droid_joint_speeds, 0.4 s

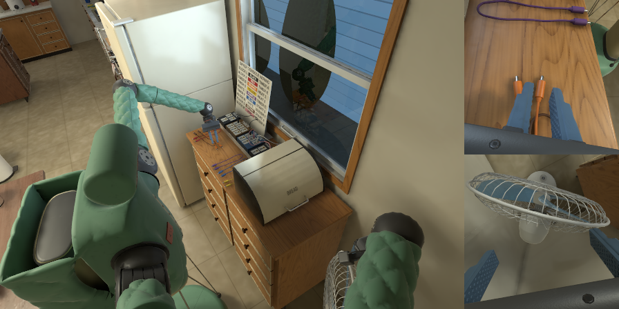R joints -19 125 26 117 122 -78 38, 621 -394 429, 0 0 -100, 0 100 0, 110. L joints 32 99 -68 92 146 -70 59, 462 727 42, 0 -71 -71, -100 0 0, 21. Torso joints 733. Base. Camera 280 -584 1142, 15 72 -68, 95 -29 -9

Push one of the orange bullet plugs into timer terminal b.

[0.00, 0.00, 0.00, 0.00, 0.00, 0.00, 0.00, 0.00, -0.03, -0.04, -0.04, 0.02, 0.00, 0.10, -0.01, 0.84, 0.000, 0.000, 0.000, 0.000]
